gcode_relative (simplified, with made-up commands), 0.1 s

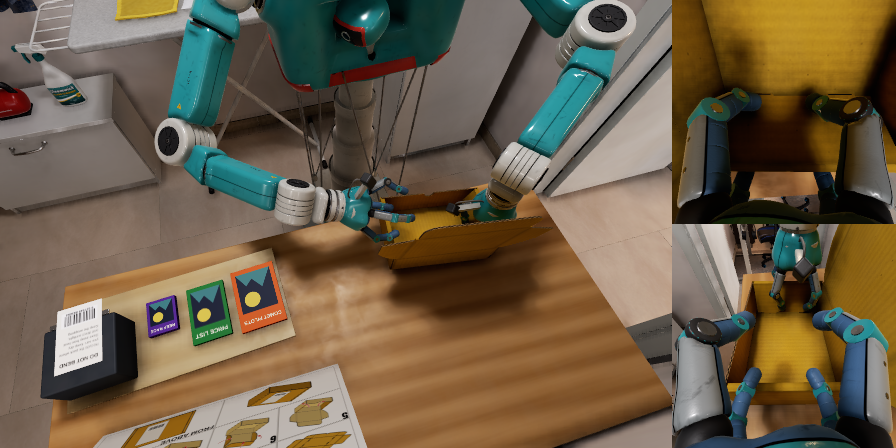R 469 -76 101, 18 92 -35, 64 -38 -66, 72, tips 0 -43 123, 42 0 123, 0 43 123, -43 0 124. L 527 106 28, 1 5 -100, -82 -56 -4, 57, tips 0 35 123, 36 0 123, 0 -35 123, -35 0 123. Base. Camera 781 -302 708, -47 14 -87, 30 95 -1

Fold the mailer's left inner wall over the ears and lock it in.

T1 G91 G1 X0.0 Y0.0 Z0.0 A0.0 B0.0 C0.0 S73.4
T2 G91 G1 X0.0 Y0.0 Z0.0 A0.0 B0.0 C0.0 S55.9
